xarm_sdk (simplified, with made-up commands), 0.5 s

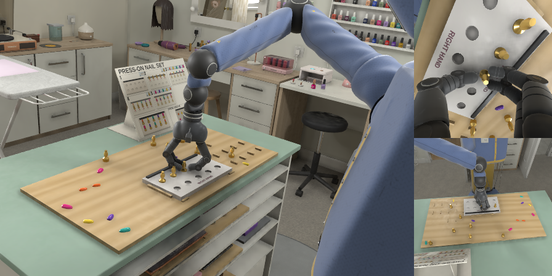R 677 -209 834, 5 2 -100, 93 37 5, 17, tips 0 -21 158, 15 19 160, -15 19 160. Base. Camera 88 861 1443, 41 -83 -37, -88 -47 9
arm.set_servo_cartesian([676.8, -209.1, 834.1, 177.0, 0.0, 111.9])
arm.set_gripper_position(96)
arm.move_thumb(0.0, -20.9, 158.3)
arm.move_index(15.2, 18.8, 159.8)
arm.move_middle(-15.2, 18.8, 159.7)
base.move(0.0, 0.0, 0.0)

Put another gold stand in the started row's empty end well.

arm.set_servo_cartesian([676.7, -209.7, 848.8, 177.0, 0.0, 111.9])
arm.set_gripper_position(110)
arm.move_thumb(0.0, -22.0, 158.1)
arm.move_index(15.2, 20.1, 159.8)
arm.move_middle(-15.2, 20.1, 159.6)
